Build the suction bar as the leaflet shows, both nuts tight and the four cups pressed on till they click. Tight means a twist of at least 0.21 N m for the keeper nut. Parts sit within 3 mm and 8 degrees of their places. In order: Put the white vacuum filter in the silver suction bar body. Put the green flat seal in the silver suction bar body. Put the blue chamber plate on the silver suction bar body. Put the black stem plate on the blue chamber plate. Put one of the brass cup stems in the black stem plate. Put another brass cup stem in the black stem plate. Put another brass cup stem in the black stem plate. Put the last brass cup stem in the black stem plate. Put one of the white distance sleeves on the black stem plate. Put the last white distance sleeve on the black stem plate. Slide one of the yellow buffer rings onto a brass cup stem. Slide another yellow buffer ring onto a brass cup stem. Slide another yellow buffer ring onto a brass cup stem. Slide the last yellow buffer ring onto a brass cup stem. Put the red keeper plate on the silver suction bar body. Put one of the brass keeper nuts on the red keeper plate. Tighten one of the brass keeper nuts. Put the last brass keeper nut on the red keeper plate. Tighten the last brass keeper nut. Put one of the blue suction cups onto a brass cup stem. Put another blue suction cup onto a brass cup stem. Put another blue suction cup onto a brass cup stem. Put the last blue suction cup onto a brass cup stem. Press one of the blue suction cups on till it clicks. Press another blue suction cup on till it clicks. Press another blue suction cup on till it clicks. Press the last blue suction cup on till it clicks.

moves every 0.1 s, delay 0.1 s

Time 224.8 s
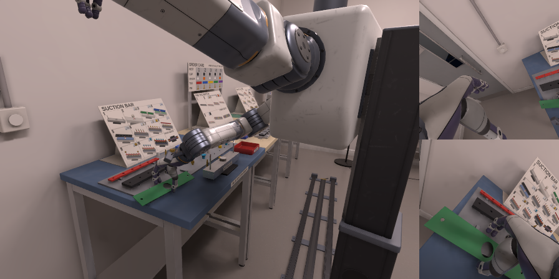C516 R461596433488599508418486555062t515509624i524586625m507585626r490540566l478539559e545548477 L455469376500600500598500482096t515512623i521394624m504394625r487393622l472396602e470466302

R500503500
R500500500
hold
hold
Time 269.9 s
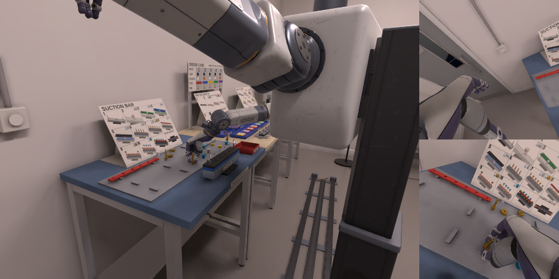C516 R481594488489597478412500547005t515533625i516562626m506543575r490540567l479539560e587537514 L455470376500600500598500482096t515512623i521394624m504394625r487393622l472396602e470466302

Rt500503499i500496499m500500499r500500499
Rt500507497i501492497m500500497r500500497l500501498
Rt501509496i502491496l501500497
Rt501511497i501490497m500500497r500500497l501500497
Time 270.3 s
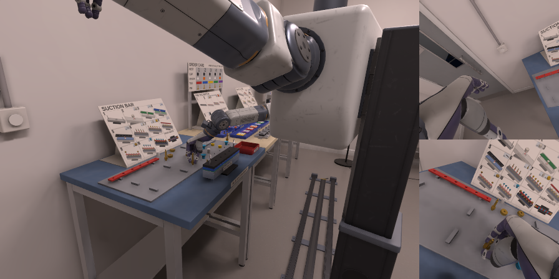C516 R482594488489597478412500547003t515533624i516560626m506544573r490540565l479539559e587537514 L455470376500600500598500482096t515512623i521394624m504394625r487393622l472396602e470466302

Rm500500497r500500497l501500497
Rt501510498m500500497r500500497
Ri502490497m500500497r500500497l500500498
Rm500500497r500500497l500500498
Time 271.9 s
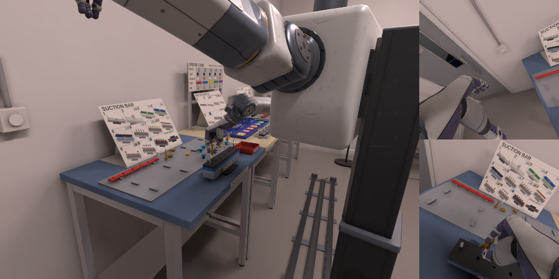C516 R505575470488597478412499547003t515534625i516560626m507545562r490542556l478542551e600534518 L455469376500600500598500482096t515512623i521394624m504394625r487393622l472396602e470466302

R507513494
R502506498
hold
hold
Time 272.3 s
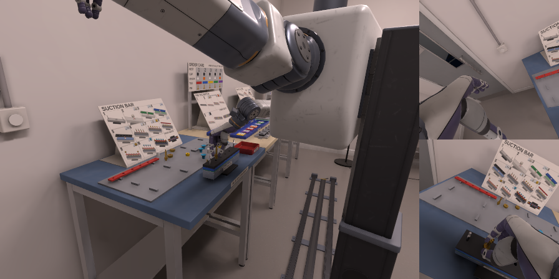C516 R508578467488597478412500547003t515534625i516560626m507545562r490542556l478542551e602536517 L455470376500600500598500482096t515512623i521394624m504394625r487393622l472396602e470466302

hold
R499502501t502510497r500501500
R498504502500500499500
R498506501
R499506500
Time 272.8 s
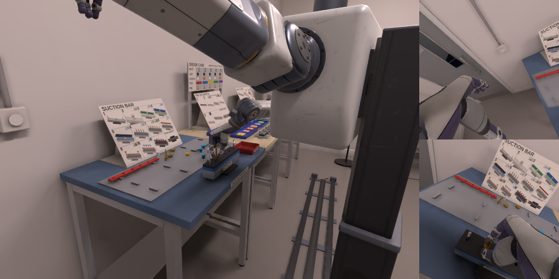C516 R507579468489597478412501547003t516534625i516560626m507545562r490542556l478542551e602536517 L455469376500600500598500482096t515512623i521394624m504394625r487393622l472396602e470466302

R500506500
R501506500e501499500
hold
hold
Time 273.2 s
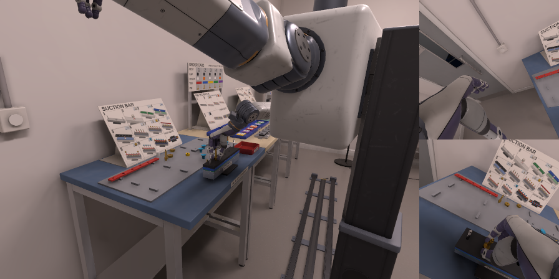C516 R507582468489597478412501547003t516534625i516560626m507545562r490543556l478542551e602536516 L455469376500600500598500482096t515512623i521394624m504394625r487393622l472396602e470466302

hold
hold
R500500500t501505499i500495499
Rt500499500i500499500
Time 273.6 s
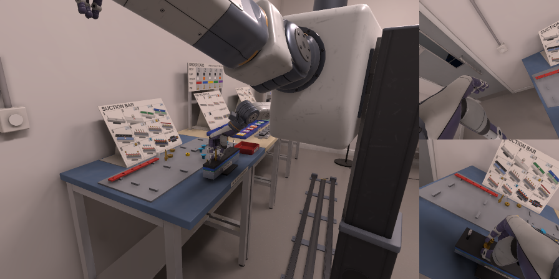C516 R507582468489597478412501547003t516534625i516560626m507545562r490543556l478542551e602536516 L455470376500600500598500482096t515512623i521394624m504394625r487393622l472396602e470466302

Rt500498500i500502500
Rt500496500i500504500
Rt500493499i500507499m500500502r500499502l500499501
Rt500495499i499506499m500499507r500499504l501497503
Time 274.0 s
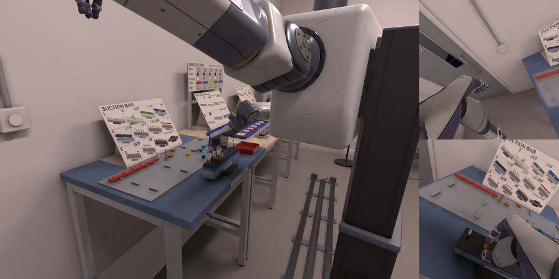C516 R507582468489597478412501547008t516531625i516563626m507545562r490543556l478542551e602536516 L455470376500600500598500482096t515512623i521394624m504394625r487393622l472396602e470466302

Ri499503500m500499505l501498505
Rm500500506r500499506
Ri500499500m500500502r500499505l500500502
Rm500500502r500499505l500501503
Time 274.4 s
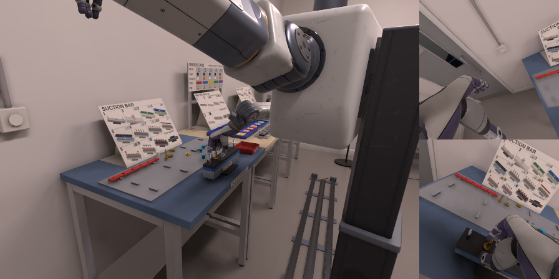C516 R507582468489597478412501547014t516527624i515568626m507544569r490541562l479539556e602536516 L455470376500600500598500482096t515512623i521394624m504394625r487393622l472396602e470466302

Rm500500502r500500502
Rr500500502l500500503
Rm500500502
R500498500m499500502
R500487500
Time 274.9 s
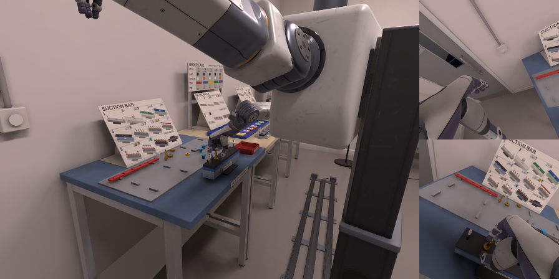C516 R507582468489597478412501547014t516527624i515567625m507544572r490540566l478539559e602536516 L455470376500600500598500482096t515512623i521394624m504394625r487393622l472396602e470466302

R499474501t500499501i500501500m500500502
R493461504
R486458508
R471472516e476486507
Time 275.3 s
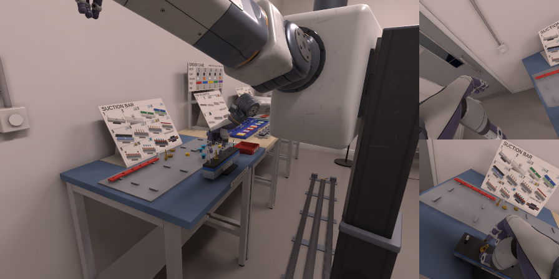C516 R507573468489597478412501547015t515526624i515568625m506544574r490540566l478539559e600533518 L455469376500600500598500482096t515512623i521394624m504394625r487393622l472396602e470466302

R457491524e472492503
R450506528500500500500e470498498
R449511528e471501495
R450513528e470501494
